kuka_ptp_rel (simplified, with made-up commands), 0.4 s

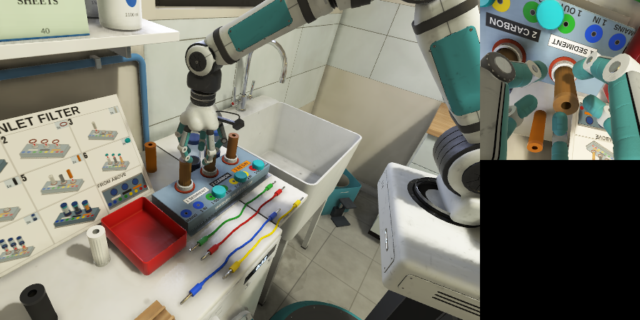R joints -1 33 95 0 53 -36, 627 10 171, 0 0 -100, 80 60 0, 52, tips 0 -34 147, 32 -11 147, 20 28 147, -20 28 147, -32 -11 146. Torso joints 746. Base. Camera 351 576 599, 23 -79 -57, -92 -36 14

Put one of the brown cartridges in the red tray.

PTP_REL {A1 -0.61, A2 3.78, A3 -6.58, A4 -0.01, A5 2.73, A6 0.63}
GRIP(51.7)
